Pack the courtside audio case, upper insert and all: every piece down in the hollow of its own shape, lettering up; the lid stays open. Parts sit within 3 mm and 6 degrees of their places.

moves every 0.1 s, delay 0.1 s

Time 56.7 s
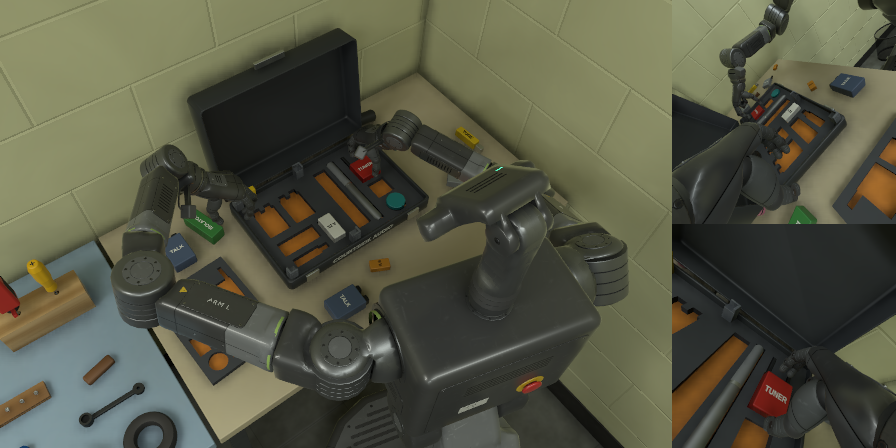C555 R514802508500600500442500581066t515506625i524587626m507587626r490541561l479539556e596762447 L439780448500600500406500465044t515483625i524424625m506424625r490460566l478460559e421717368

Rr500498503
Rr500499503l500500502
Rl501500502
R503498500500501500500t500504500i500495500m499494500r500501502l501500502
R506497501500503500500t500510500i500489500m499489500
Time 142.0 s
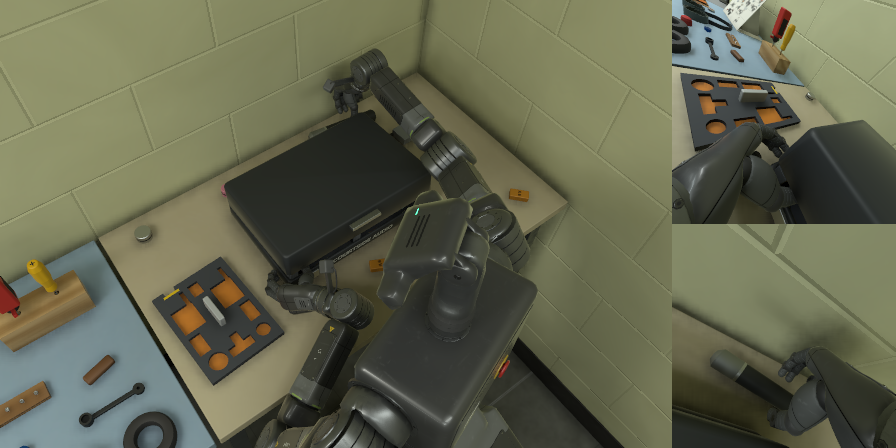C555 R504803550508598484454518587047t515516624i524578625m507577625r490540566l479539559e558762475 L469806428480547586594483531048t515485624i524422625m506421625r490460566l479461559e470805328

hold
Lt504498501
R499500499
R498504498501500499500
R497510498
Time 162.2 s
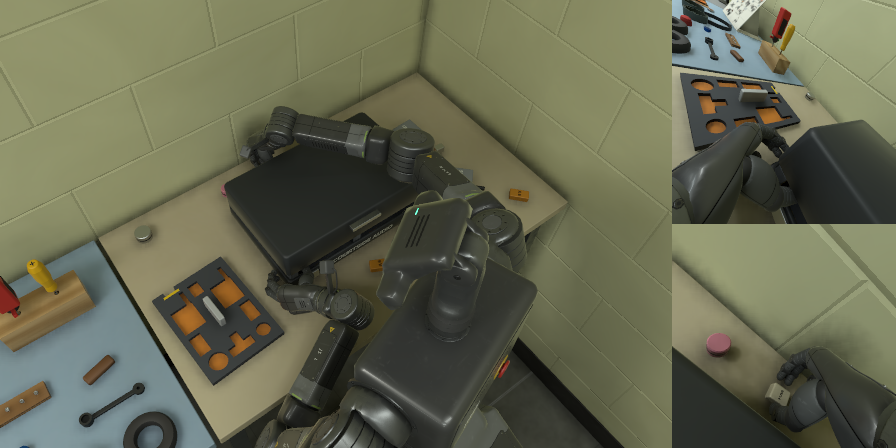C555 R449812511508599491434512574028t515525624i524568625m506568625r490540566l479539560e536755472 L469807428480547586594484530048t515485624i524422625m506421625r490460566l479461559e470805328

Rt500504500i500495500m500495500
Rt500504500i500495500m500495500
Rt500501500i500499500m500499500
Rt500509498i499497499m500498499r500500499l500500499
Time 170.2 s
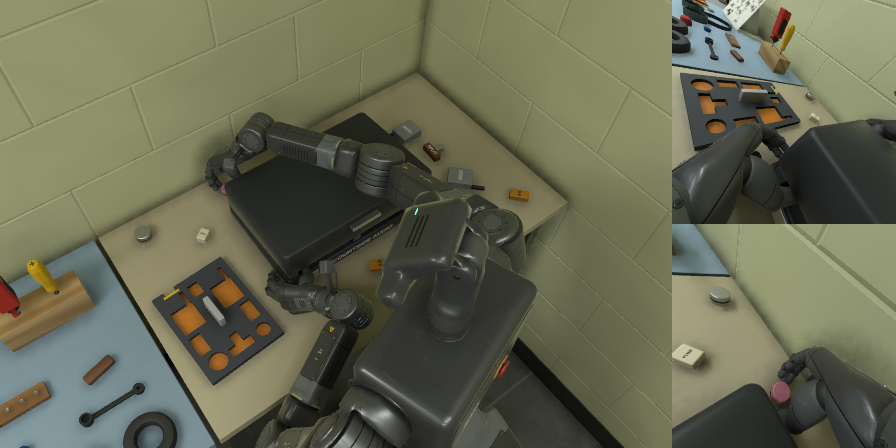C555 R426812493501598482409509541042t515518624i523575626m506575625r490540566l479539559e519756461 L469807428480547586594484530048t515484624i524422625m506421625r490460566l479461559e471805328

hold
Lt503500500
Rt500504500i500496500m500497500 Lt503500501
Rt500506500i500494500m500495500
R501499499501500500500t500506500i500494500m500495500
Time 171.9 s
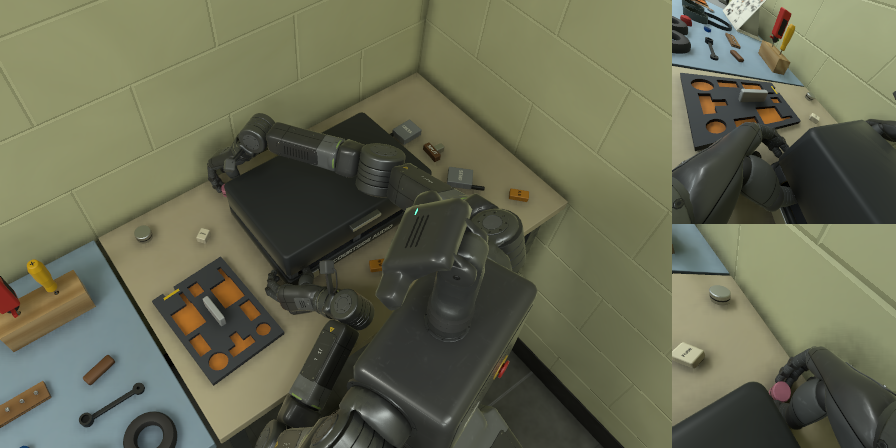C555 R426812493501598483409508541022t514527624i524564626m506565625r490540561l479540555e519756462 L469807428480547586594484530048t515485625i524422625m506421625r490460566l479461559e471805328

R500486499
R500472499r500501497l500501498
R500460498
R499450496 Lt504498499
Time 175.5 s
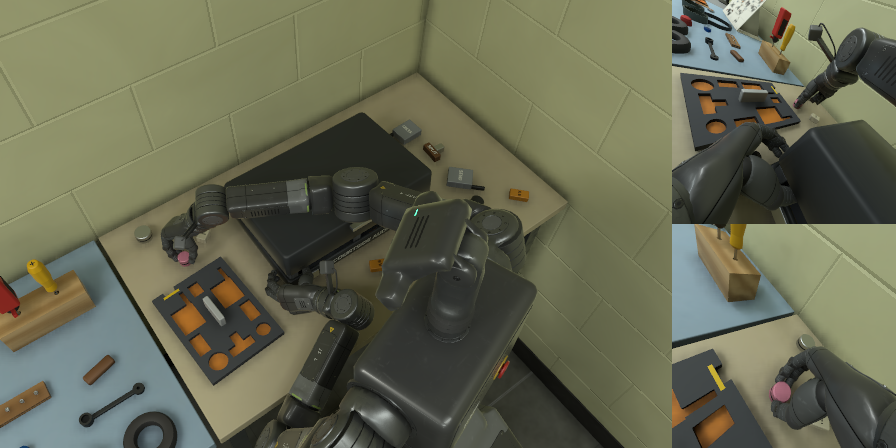C555 R406812442501598483409508541022t514527624i524564626m506565625r490543556l478542551e506759447 L469806428480547586594484530048t515485625i524422625m506421625r490460566l479461559e471805328

R500499499 L500499499500500500500
hold
Lt504499499
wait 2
Lt503499500
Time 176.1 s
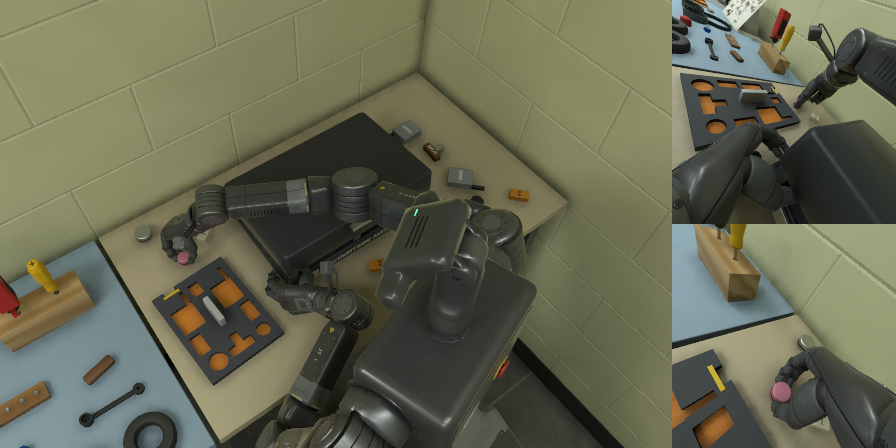C555 R406812442501598483409509541022t514527624i524564626m506565625r490543556l478542551e506759447 L469807428480546586594484530047t516484624i524422625m506421625r490460566l479461559e471805328

R501499499t503517495i499491497m500493497
Rt501506499i499496499m500497499 Lt503500500
R501498499t500499500i500501500m500501500 Lt502500500
Rt500499500m500501500
Rt500499500i500502500m500502500
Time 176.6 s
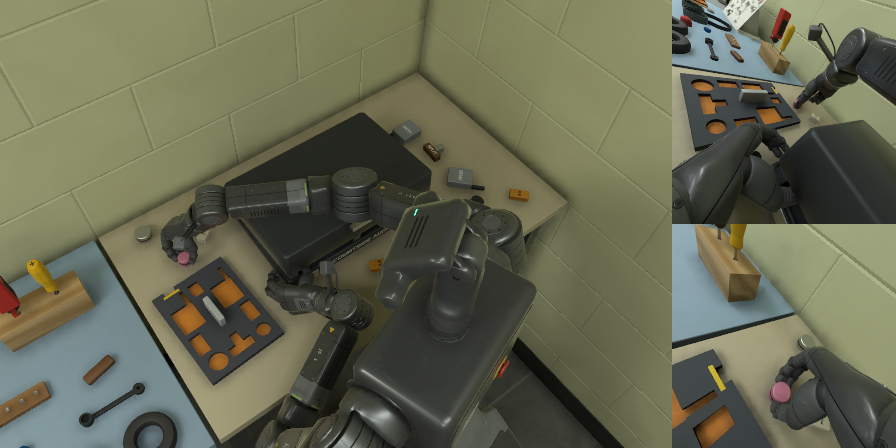C555 R406812442502598483409509541026t514525625i524565626m506567625r490543556l478542551e506759448 L469807428480546586594484530048t515484624i524422625m506421625r490460566l479461559e471805328

Rt500498500i500502500m500502500 Lt502500501
R501496500t500496500i500506500m500505500r500499501l500500501
R501488499t500494500i500508500m500507500r500498504l500499504
R500480499r500499503l501497504
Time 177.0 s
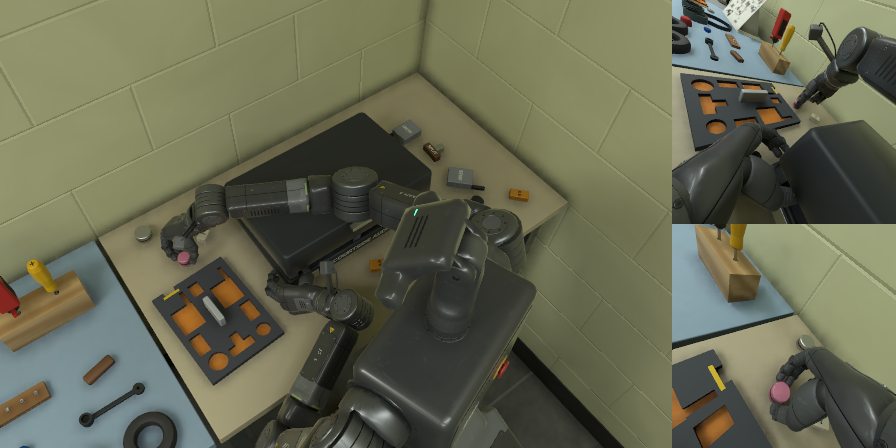C555 R406811442502598483409509541033t514522625i524570626m506570625r490542556l478542551e506759448 L469807428480546586594484530049t515485625i524422625m506421625r490460566l479461559e471805328

R500474499t501498500r500499506l500499504
R501474500l500500502 Lt502498500
R501481499l500500502
Rr500500502
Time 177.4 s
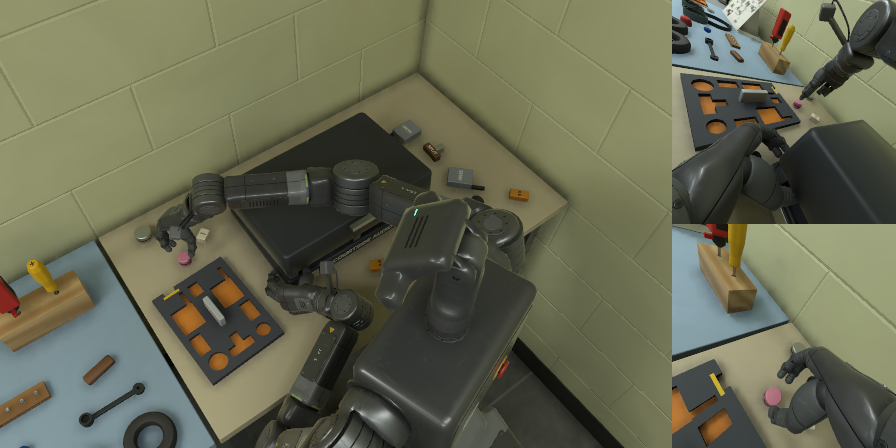C555 R406801442501598483409508541040t515519625i524575626m506575625r490541563l478540556e506754450 L469807428480546586594484530048t515485625i524422625m506421625r490460566l479461559e471805328

Rr500500502l500500502
R500499499r500500502l501500502
hold
R501495501r500499501l501500501 Lt501494499i500505500m500504500
R503487504l500500501 Lt500495499
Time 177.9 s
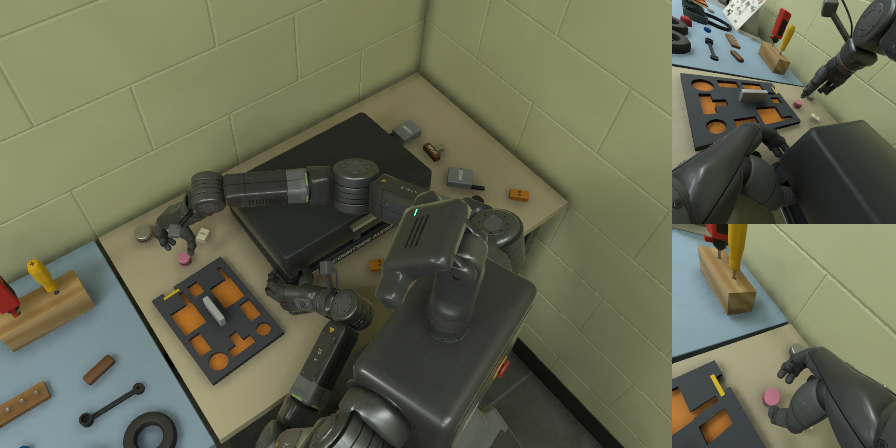C555 R406800442502598483409509541040t515519625i524575626m506575625r490541565l479539559e506754450 L469807428480547586594484530046t515484624i524423625m506422625r490460566l479461559e471805328

R509477514 Lt500495500m500504500
R519466528501501500500 Lt501499500i500500501m500500501
R528461542502503500500 Lt502493500i500502500m500502500r500500499l500500499
R536460552502504500500e532482534 Lt503486498i500506499m500506499r500500497l500500497
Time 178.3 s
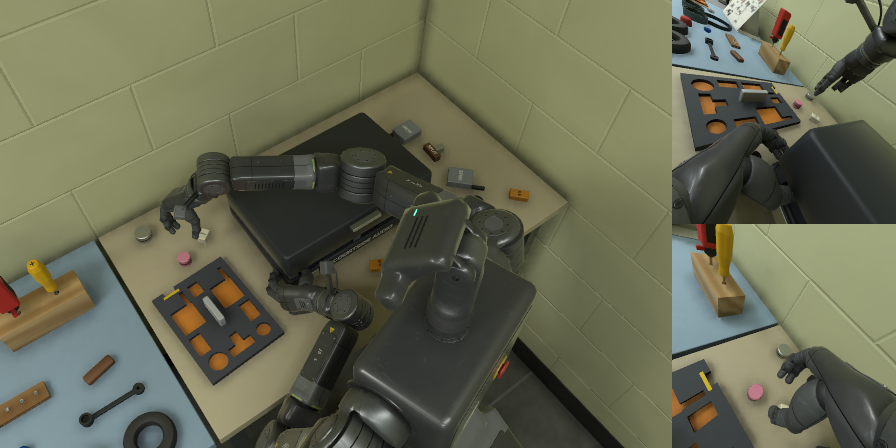C555 R413788453501599484410508543040t515519625i524575626m506575625r490540566l478539559e512750458 L469807428480546586594484530040t513481624i524426626m506425625r490460566l479461559e471805328

R540468556501503500500e537485533 Lt503482496i499509498m500509497
R543480558502503500500e541491530 Lt502502500i500499500m500500501r500500501l500500502
R543492555502503500500 Lt502505501m500498501l500500502
R544497554502503499500 Lt503506502i501495501
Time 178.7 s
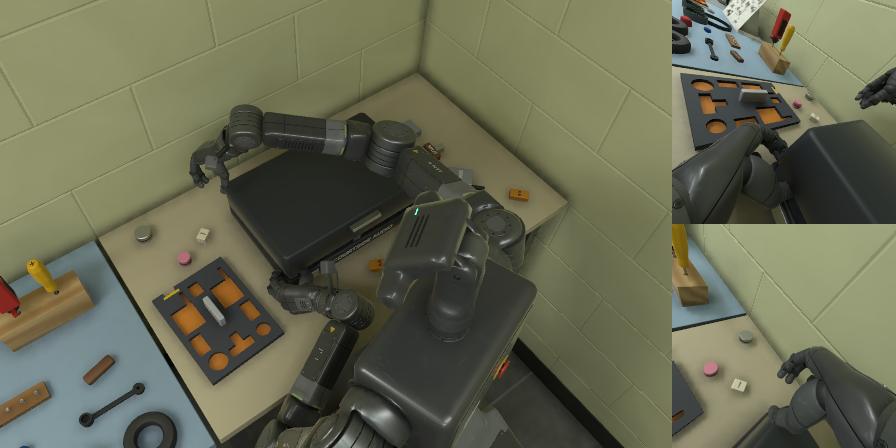C555 R427780474500599486412506546040t515519625i524575626m506575625r490540566l478539559e524746468 L469807428480547586594484530032t513476623i523430625m507428625r490460565l479461558e471805328

R545499553502503499500 Li500498500r500500501l500500501
R547498553502504500500 Lt504502501
R549499551502504500500 Li500501500
R549498549502503500500e540496511 Lt505500500
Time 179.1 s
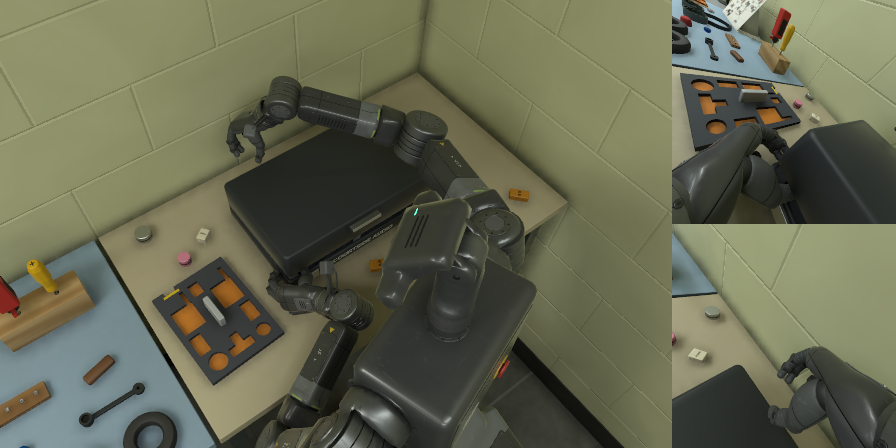C555 R449780499499599489414505552040t515519625i524575626m506575625r490540566l478539559e545747477 L469807428480547586594484530038t513480625i524427625m507427625r490460566l478461560e470805328

R551499549502503500500e541495509
R552499548502503500500e538495507 Lt505500500
R553499546502504499500 Lt505500500
R554498544502504499500 Lt505500500
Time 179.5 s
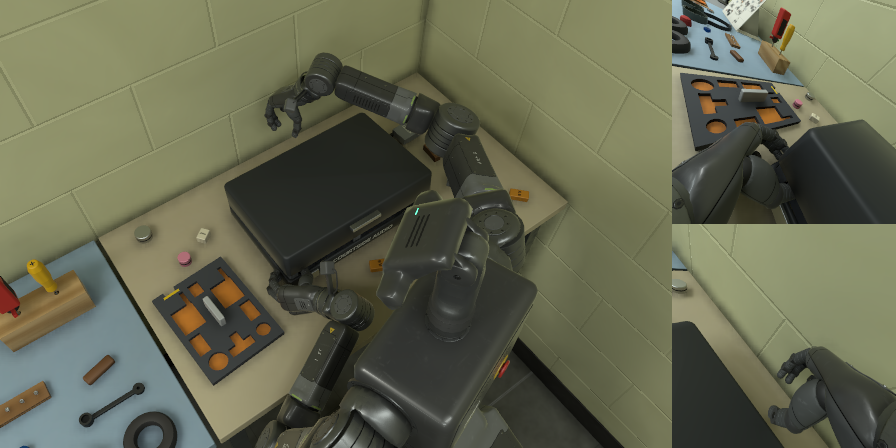C555 R467780517499600491416504555040t515519625i524575626m506575625r490540566l478539559e558745480 L469807428480547586594484530037t514479625i524428625m507427625r490460566l478461560e470805328

R556498543502503500500
R557498542502503500500 Lt505500500
R558498540502504500500 L500498500
R559499539502504499500
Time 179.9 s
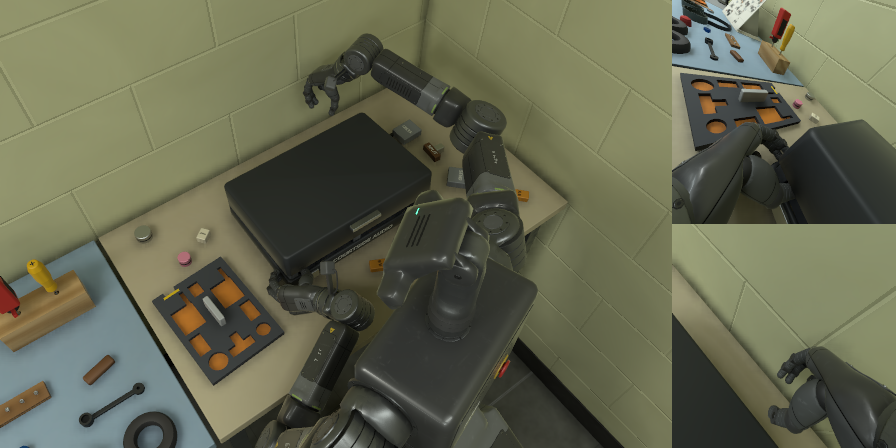C555 R490779536499600494419503559040t515519625i524575626m506575625r490540566l478539559e572744480 L469807428480546586594484530036t515479624i524428625m507427625r490460566l478461560e470805328

R560499538502503499500
R561499536502503499500 L499497500501500500500
R562499534502504500500e521492497 L498494501502499501500
R562498532503504500500 L496489503504499503500
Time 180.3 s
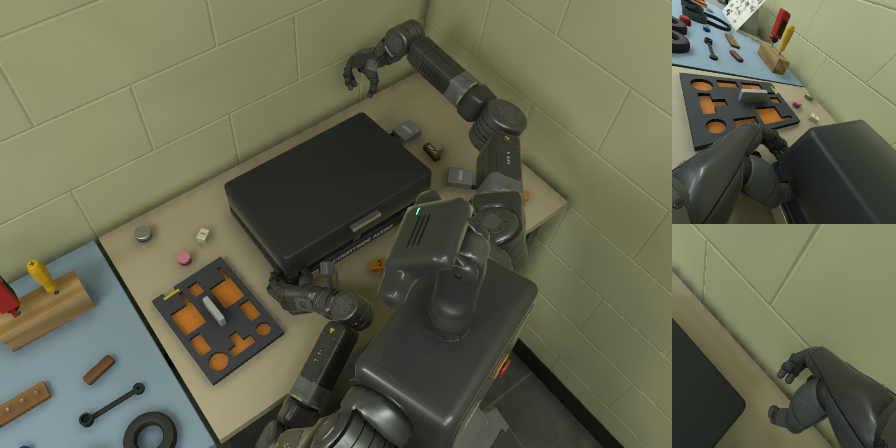C555 R515780552499600496422502563040t515519625i524575626m506575625r490540566l478539559e582742479 L469806428480546587594484530036t515479624i524428625m507427625r490460566l478461560e470805328

R560498530503503499500 L494483505507498505500
R552499524502502499500 L492477507510498506500t505500500
R539500517501502499500 L490474509512497507500e495494509
R523499510 L488472510513497509500e493493511
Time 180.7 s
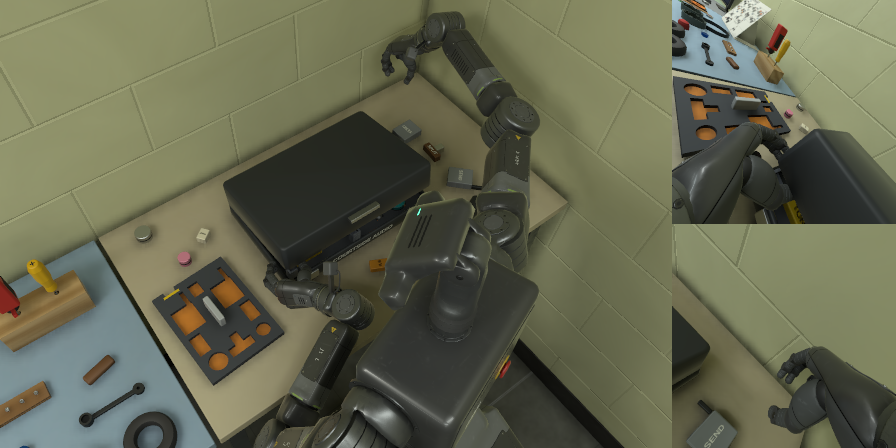C555 R539780563499600499425500566040t515519625i524575626m506575625r490540566l478539559e587740478 L467799430475534591595489530038t515480624i524428625m507427625r490460566l478461560e469804329

R510499504 L487471510513497509500t504498500e493493511
R502499501 L487471510513497509500e494494512
L488471510513497509500t503497500e495493513
L489472509513497509500e495493513
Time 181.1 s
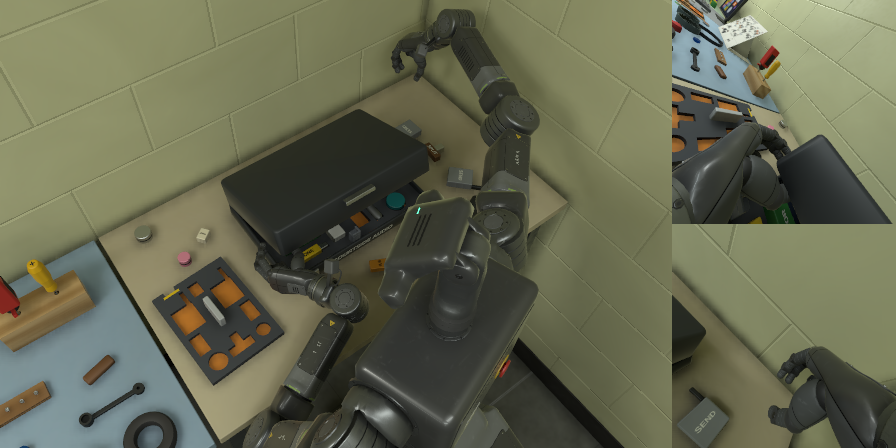C555 R543780566500600500425500567040t515519625i524575626m506575625r490540566l478539559e587739479 L462786435468511594594497533038t517480624i524428625m507427625r490460566l478461560e466801333

L490475508511497508500t502497500
L491479506509498506500t501497500
L494485504507499504500
L496491502504499502500
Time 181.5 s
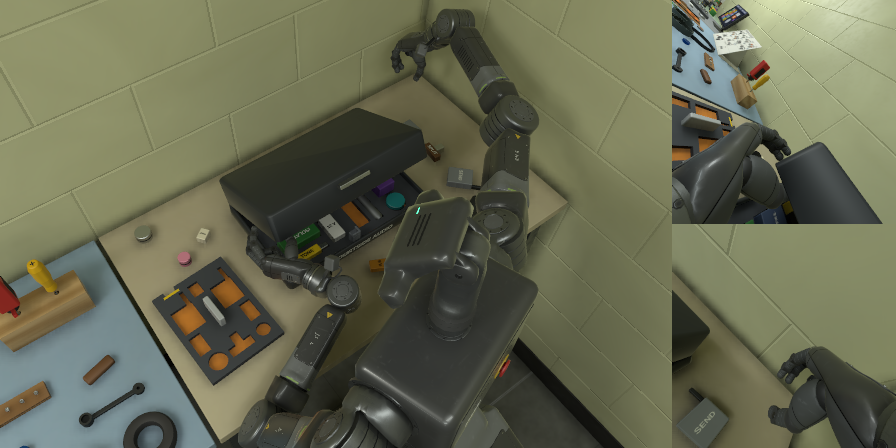C555 R543780566500600500425500567040t515519625i524575626m506575625r490540566l478539559e587739479 L458777438465495593594501535036t517478624i524428625m507427625r490460566l478461560e464799336

Lt501498500
L498497499500500500500t500499500
hold
L499499499
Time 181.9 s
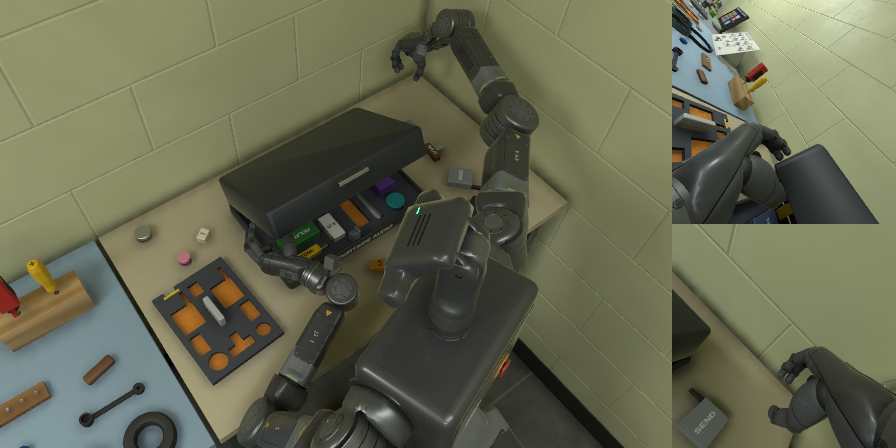C555 R543780566500600500425500567040t515519625i524575626m506575625r490540566l478539559e587739479 L458776439465493593593502536035t515478624i524428625m507427625r490460566l478461560e464799337

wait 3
R499498498 Lt500500501
R499498497
hold
hold
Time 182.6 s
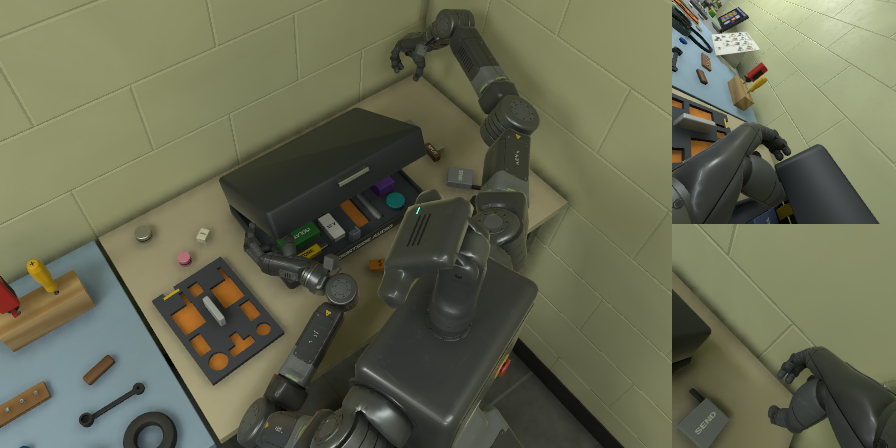C555 R543780565500600500425500567040t515519625i524575626m506575625r490540566l478539559e587739478 L458776439465493593593502536036t515479625i524428625m507427625r490460566l478461560e464799337

hold
L500498499t500492499i500504500m500505500
hold
Lt501492499i500504500m500506500
L499498499t501495500i500504500m500506500
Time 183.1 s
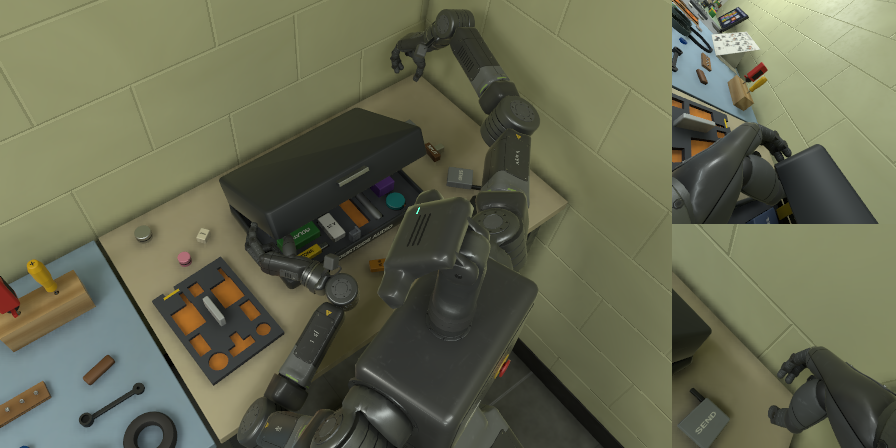C555 R543780566500600500425500567040t515519625i524575626m506575625r490540566l478539559e587739478 L458776439465493593593502536025t514472624i524432625m507432626r490460566l478461560e464799337

Lt501496500i500504500m500506500
Lt501496500i500504500m500506500
Lt501495500i500505500m500506500
Lt501495500i500505500m500506500
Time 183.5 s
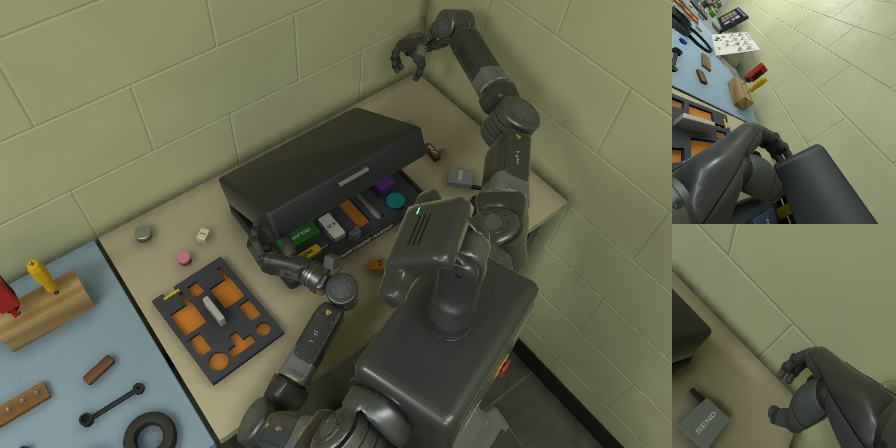C555 R543780566500600500425500567040t515519625i524575626m506575625r490540566l478539559e587739478 L458776439465493593593502536015t514469625i524437625m507440626r490460566l478461560e464799337

Lt501495500i500505500m500506500
Lt502494500i500505500m500503500
Lt502494500i500505500m500500499
Lt502494500i500505500
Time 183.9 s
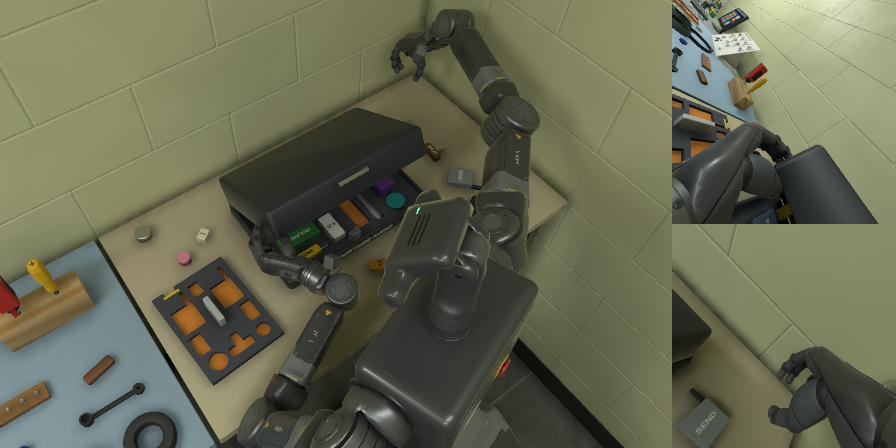C555 R543780565500600500425500567040t515519625i524575626m506575625r490540566l478539559e587739478 L458776439464493593593502536006t514464625i524443626m507443626r490460566l478461560e464799337

Lt501493500i500501500
Lt501495498i499503499m499503499
Lt502490496i498506498m499506498r500500498l501500498
Lt503485493i498509496m499509496r500500497
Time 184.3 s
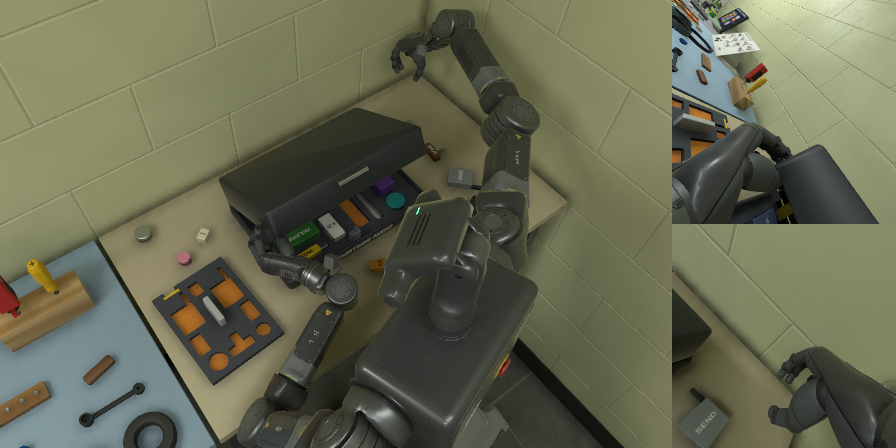C555 R543780566500600500426500567040t515519625i524575626m506575625r490540566l478539559e587739478 L458776439464493593593502536001t514460624i524444626m506444625r490460566l479461559e464799337

Lt503484493i498509496r500500497l501500497
Lt503484494m500508497r500500497
L500499498r500500497l501500497
L499496500499501499500r500500497
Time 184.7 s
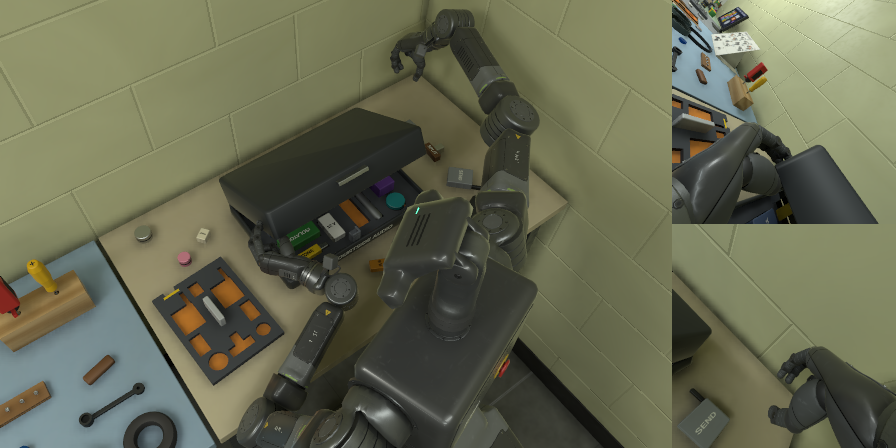C555 R543780566500600500425500567040t515519625i524575626m506575625r490540566l478539559e587739478 L457776439465493593593502535000t514460624i524445625m506445625r490460562l479461556e464799337

L497490503498501498500r500500497l500500498
L494483507497501497500r500499497l500500498
L490477512496501497500e494489516
L487472516495502496500r500499498l500499498e492484520
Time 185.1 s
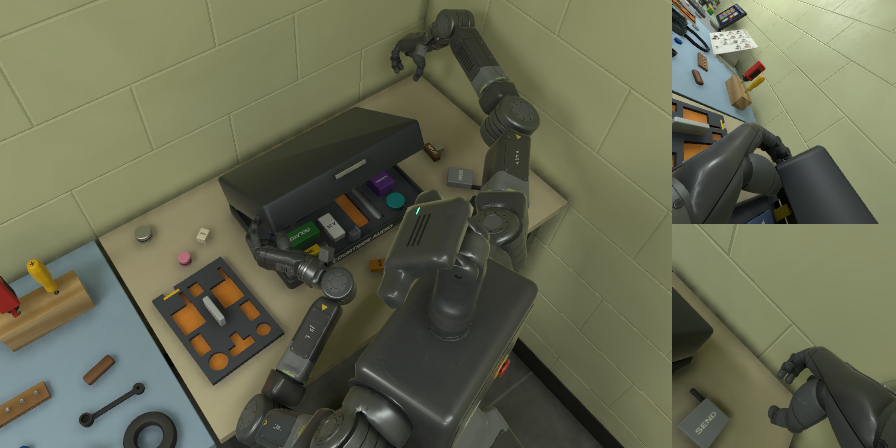C555 R543780565500600500425500567040t515519625i524575626m506575625r490540566l478539559e587739478 L455771442466498594594500534000t514460624i523445625m507445625r490460558l479461553e462797340

L484470520494502495500e492482524
L483471523493503495500e488477526
L482473525493503495500t502484494i499507498r499499499l500499499e480467527
L481475526494503495500e476459526
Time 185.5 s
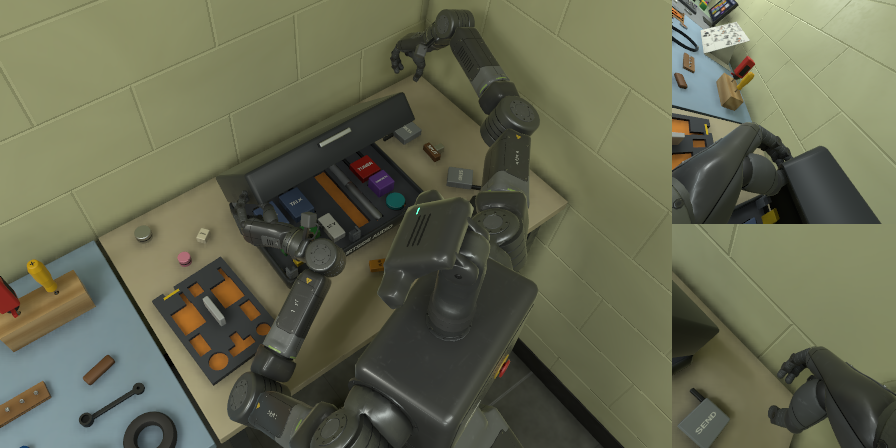C555 R543780565500600500425500567040t515519625i524575626m506575625r490540566l478539559e587739478 L449761450469508595595497532000t514460624i523445625m507445625r490459557l479460552e459791347

L480477528494502495500e477456524
L479480529494503495500r500498499l500499499e479455523
L479483529493503495500e482454520
L478486530493503495500e487455518
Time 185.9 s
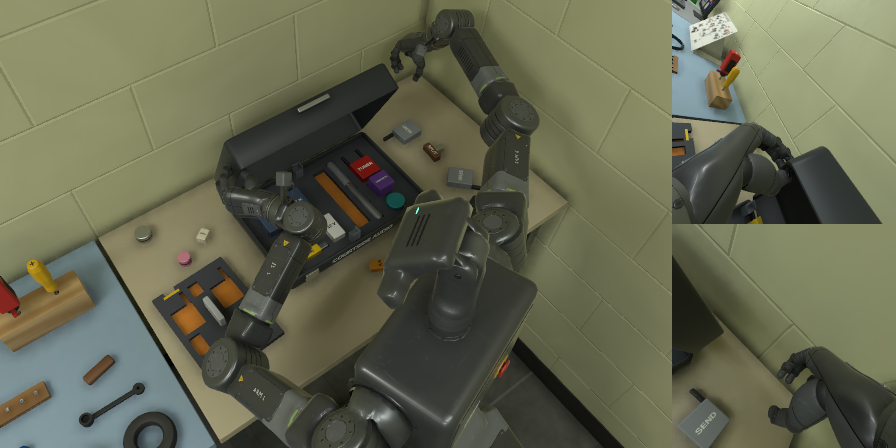C555 R543780565500600500425500567040t515519625i524575626m506575625r490540566l478539559e587739478 L440752463473521594595492529001t515461624i524445626m507445625r490457556l478458551e448768359

L478488530494503495500e492456518
L478492531494503495500e496457517
L478494531494503495500e500458517
L479497529495503495500t499484494m499508496e505461519
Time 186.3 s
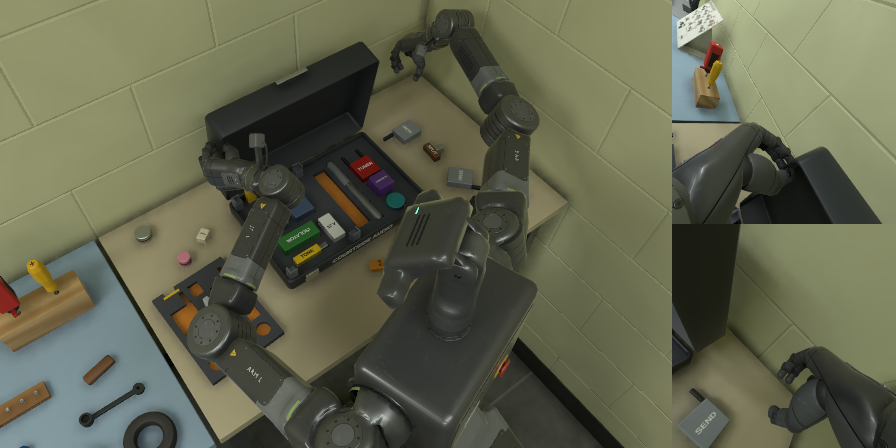C555 R543780566500600500425500567040t515519625i524575626m506575625r490540566l478539559e587739478 L430750476477532592595488528001t516461624i524445626m507444625r490457556l478458551e446750366

L481499527495502495500e510465517
L484501522496502496500e512471516
L489501516497502497500e512478513
L493500509498502498500e509487509
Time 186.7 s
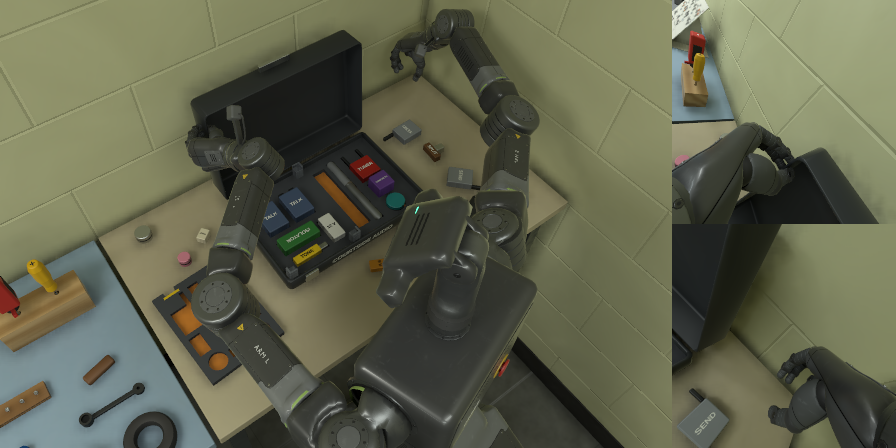C555 R543780566500600500425500567040t515519625i524575626m506575625r490540566l478539559e587739478 L423750486481539590595484527001t516460624i524444626m506444625r490457556l478458551e450738372

L497500504t498484494e506494505
hold
L501499499
hold
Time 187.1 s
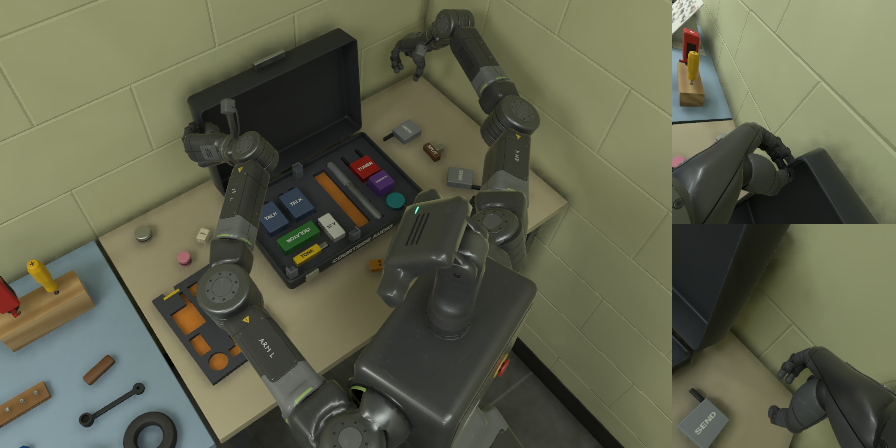C555 R543780566500600500425500567040t515519625i524575626m506575625r490540566l478539559e587739478 L422751488482541590595484527001t515461624i524444626m506444625r490457556l478458551e451736374

hold
L501499498t498488496i499506498m500506498
Lt499496499i500502499m500502499
L501499497t500501500i500499500m500499500
L501498497t500501500m500499500
L501497495t500502500i499499500m500498500
L502496492t500502500i500498500m500498500
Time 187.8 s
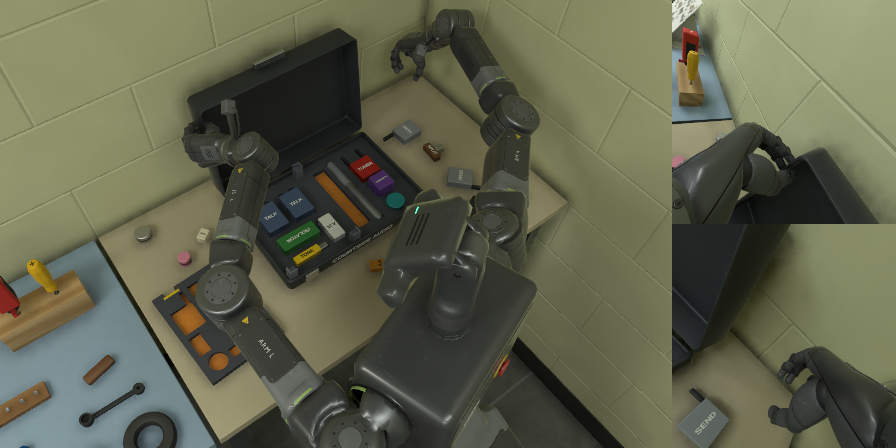C555 R543780566500600500426500567040t515519625i524575626m506575625r490540566l478539559e587739478 L422751488482540590595483526005t515462624i524442626m506442625r490457556l478458551e450736373

L502493485t500506500i500494500m500494500r500501501l500501501
L503491479t500511500i500490499m500489500r500501502e484493486
L503490477t500514499i499489499m500488500r500502506l501502505e483488485
L503490480t500510500m500493501r500501504l501501504e487489488
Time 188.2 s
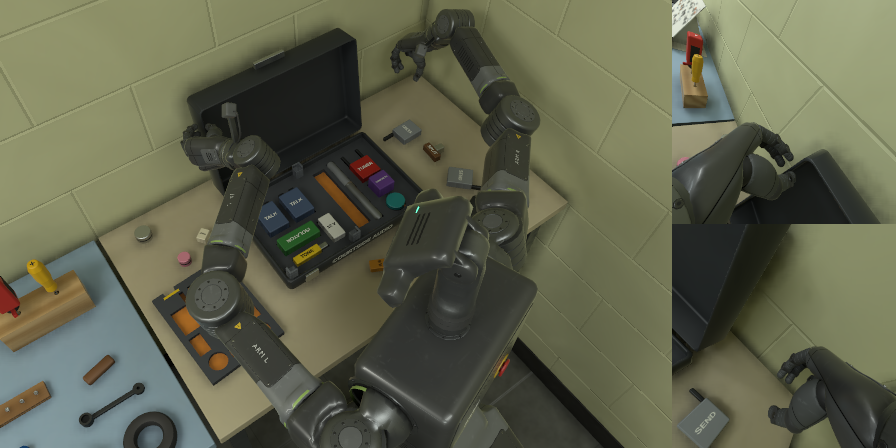C555 R543780566500600500426500567040t515519625i524575626m506575625r490540566l478539559e587739478 L423748482482540590595484526021t515471625i524435625m506434625r490458557l478459552e444734367

L502494487t500505500i500496500m500497500r500501506l501501506
Lr500501505
Lr500501503l501501503
Lr500500502l500500502
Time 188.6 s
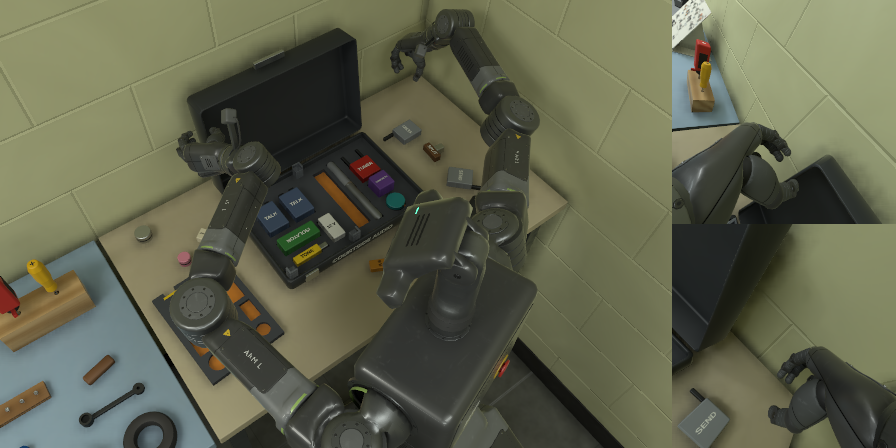C555 R543780566500600500426500567040t515519625i524575626m506575625r490540566l478539559e587739478 L424746478482540590595483526034t515478624i524429625m506429625r490460565l479461558e441733365

Ll500500501
R500495497 L501496498e504511502
R500488497e495499500 L501488498e513529507
R500479498e491496500 L502479499e524537510
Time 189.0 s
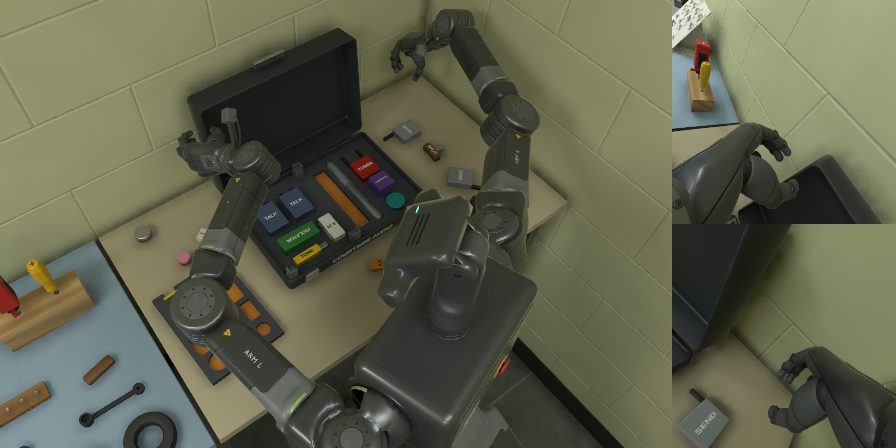C555 R543779566500600500425500567040t515519625i524575626m506575625r490540566l478539559e587739478 L424746478482540590595483526034t515478624i524429625m506429625r490460566l479461559e442734365

R501475498e488493500 L499475498e532532513
R501476498e489490500 L499477498e535522513
R500481498500500500500e489490500 L499481498e537515513
R499486498e489491499 L500487499e540512513
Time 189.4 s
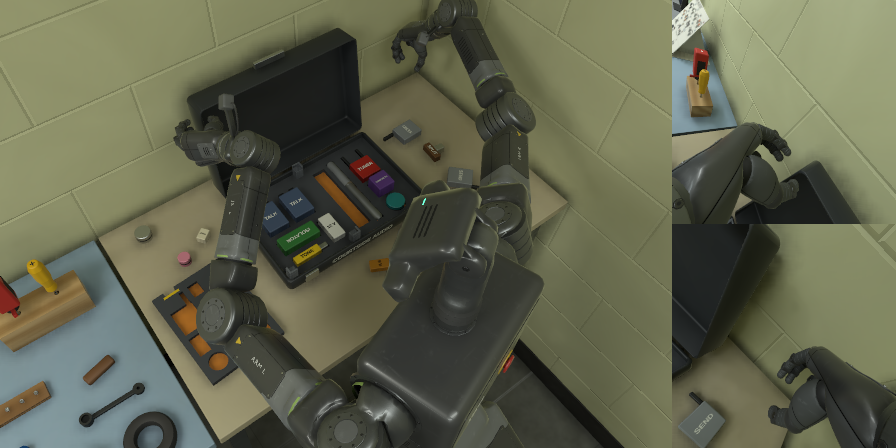C555 R543769566500600500426500567040t515519625i524575626m506575625r490540566l478539559e583735478 L424736478483541590595483526034t515478624i524429625m506429625r490460566l479461559e456748371

Re490496499 L499495499e537510511
Le523507506
hold
L500498498
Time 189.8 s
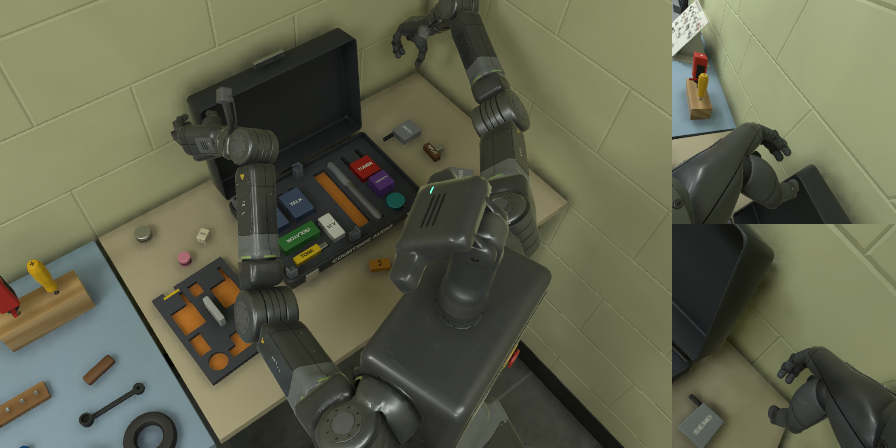C555 R543768566500600500426500567040t515519625i524575626m506575625r490540566l478539559e581734478 L424734478483541590595483526034t515478624i524429625m506429625r490460566l479461559e465751373

hold
hold
R500498495 L501498495499501500500
R499498492 L501498492497503500500e492498496
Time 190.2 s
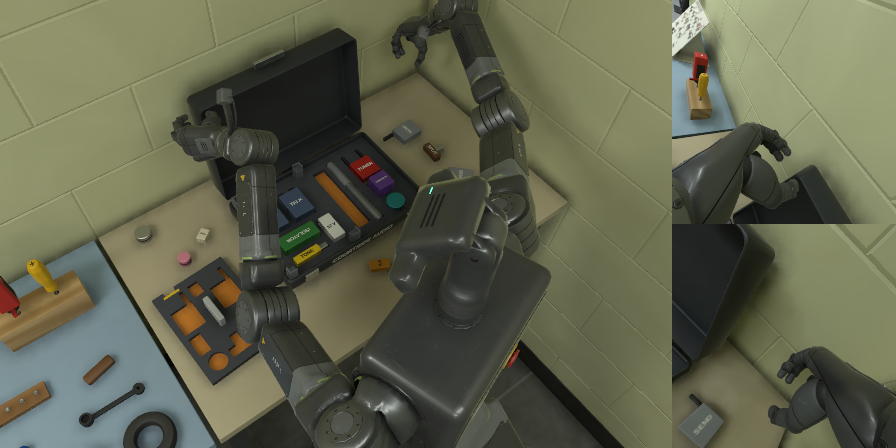C555 R543767566500600500426500567040t515519625i524575626m506575625r490540566l478539559e582734478 L424734478482540590595484526034t515478624i524429625m506429625r490460566l479461559e465751373

R494498480500498500500 L500499479490508499500e476497486
R488498466500495500500 L499502464482515499500e459493474
R482498451500489500500 L499512450475522500500e445489460
R478497440500483500500 L500524439468527502500e446489452
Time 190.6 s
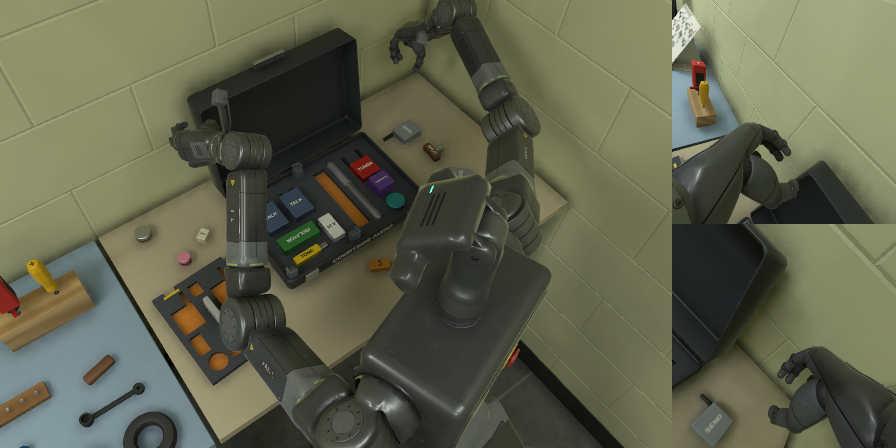C555 R540768559500600500424500564040t515519625i524575626m506575625r490540566l478539559e589738475 L424735471492552585597486518034t515478624i524429625m506429625r490460566l479461559e456751367

R476498434500478500500 L502537434465530506500e458497452
R476498434500476500500 L504545434465531509500e466498452
R477499436499479501500 L505552436465531512500e470498451
R477499436499483501500e517499491 L505554436466530515500e476499452
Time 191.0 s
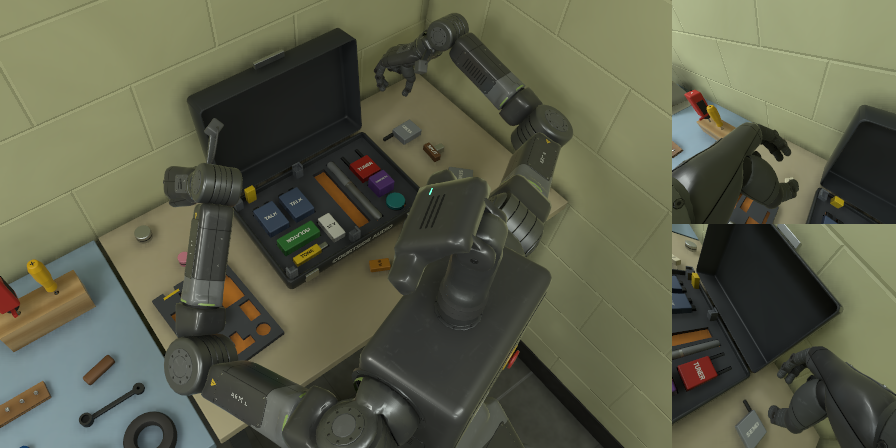C555 R529767530501600501407500537040t515519625i524575626m506575625r490540566l478539559e606737469 L426753441515588546598495479034t515478624i524429625m506429625r490460566l479461559e434748342

R476503435499490501500e514504491 L505552441471528515500
R476507435499495500500e511509491 L505548449476524515500
R478515441e507514492 L504537464484517511500
R482521451e504516492 L503526479491509506500
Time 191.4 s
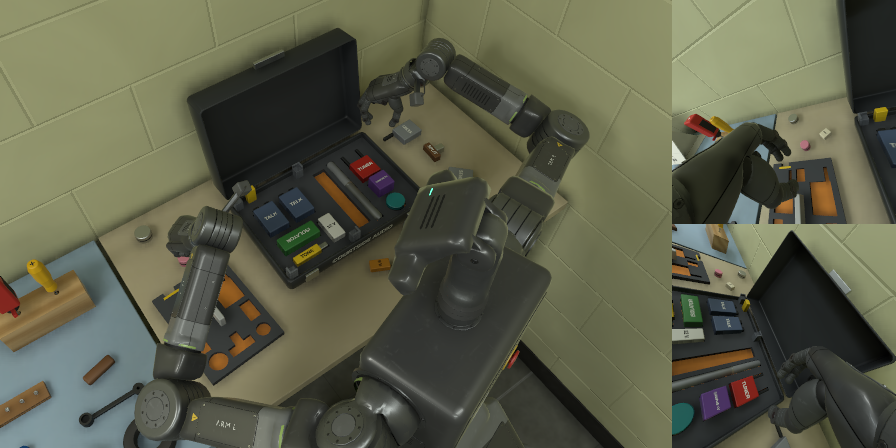C555 R520770504501600500403501525040t515519625i524575626m506575625r490540566l478539559e611740465 L428774417503600505584500446034t515478624i524429625m506429625r490460566l479461559e429751326

R488523467e503515493 L501513492497503502500
R493519482e502511495 L501505498499501501500
R497512492
hold
